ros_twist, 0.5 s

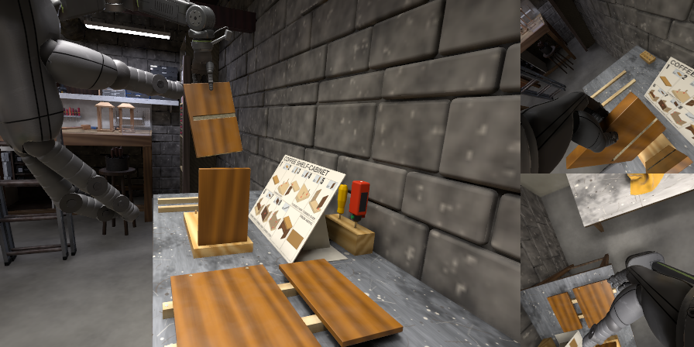R 379 -381 380, 77 48 -42, -36 -22 -91, 81, tips 13 -10 103, 18 89 104, 3 90 105, -11 90 102, -24 88 86. L 524 348 491, 14 -36 -92, 2 -93 36, 11, tips 13 -29 104, 17 -52 105, 3 -52 106, -11 -52 102, -23 -68 92. Base. Camera 394 -615 406, 30 93 -19, 95 -30 5

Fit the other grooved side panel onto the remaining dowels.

right_twist: {linear: {x: 0.000, y: 0.000, z: 0.000}, angular: {x: 0.00, y: 0.00, z: 0.00}}
right_gripper: {position: 0.081}
right_thumb: {thumb_x: 0.000, thumb_y: 0.000, thumb_z: 0.000}
right_index: {index_x: 0.000, index_y: 0.000, index_z: 0.000}
right_middle: {middle_x: 0.000, middle_y: 0.000, middle_z: 0.000}
right_ring: {ring_x: 0.000, ring_y: 0.000, ring_z: 0.000}
right_little: {little_x: 0.000, little_y: 0.000, little_z: 0.000}
left_twist: {linear: {x: 0.063, y: 0.132, z: -0.149}, angular: {x: 0.30, y: 0.09, z: -0.04}}
left_gripper: {position: 0.000}
left_thumb: {thumb_x: -0.002, thumb_y: 0.000, thumb_z: 0.000}
left_index: {index_x: 0.000, index_y: 0.000, index_z: 0.000}
left_middle: {middle_x: 0.000, middle_y: 0.000, middle_z: 0.000}
left_ring: {ring_x: 0.000, ring_y: 0.000, ring_z: 0.000}
left_little: {little_x: 0.000, little_y: 0.000, little_z: 0.000}
cmd_vel: {linear: {x: 0.000, y: 0.000}, angular: {z: 0.000}}
